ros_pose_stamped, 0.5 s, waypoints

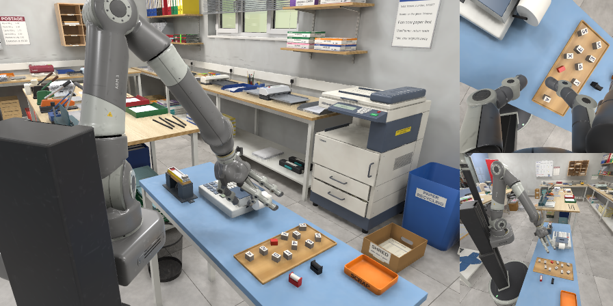R 430 -215 157, 29 -19 -94, -11 -98 16, 31, tips 0 -28 176, 30 124 157, 0 26 178, -30 124 157. Base. Camera -474 -505 694, 87 32 -36, 35 -94 0
pose: {position: {x: 0.4300, y: -0.2150, z: 0.1574}, orientation: {x: 0.984, y: -0.040, z: 0.151, w: 0.090}}
gripper: {position: 0.0309}
thumb: {thumb_x: 0.0000, thumb_y: -0.0284, thumb_z: 0.1758}
index: {index_x: 0.0303, index_y: 0.1244, index_z: 0.1572}
middle: {middle_x: 0.0000, middle_y: 0.0258, middle_z: 0.1782}
ring: {ring_x: -0.0303, ring_y: 0.1243, ring_z: 0.1572}
base: {forward: 0.0000, left: 0.0000, turn_left: 0.000}

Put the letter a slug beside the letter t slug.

pose: {position: {x: 0.3449, y: -0.2680, z: 0.0878}, orientation: {x: 0.971, y: -0.234, z: 0.024, w: 0.032}}
gripper: {position: 0.0310}
thumb: {thumb_x: 0.0000, thumb_y: -0.0280, thumb_z: 0.1757}
index: {index_x: 0.0303, index_y: 0.1252, index_z: 0.1570}
middle: {middle_x: 0.0000, middle_y: 0.0255, middle_z: 0.1782}
ring: {ring_x: -0.0303, ring_y: 0.1242, ring_z: 0.1571}
